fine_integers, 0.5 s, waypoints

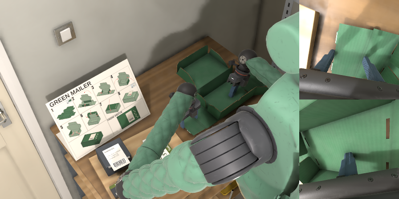R 663 -293 15, -6 40 -91, 14 -90 -41, 0. L 630 -23 26, 1 -6 -100, 16 -98 6, 72. Base. Camera -336 614 1515, 60 -28 -75, -49 -87 -7
66327,-29349,1477,-27173,-2092,459,0,63028,-2346,2557,30666,2526,63,7222,0,0,0

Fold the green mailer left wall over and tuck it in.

66065,-28898,103,-27161,-2091,495,14,63331,-4457,6657,29019,2453,289,5842,4,0,4
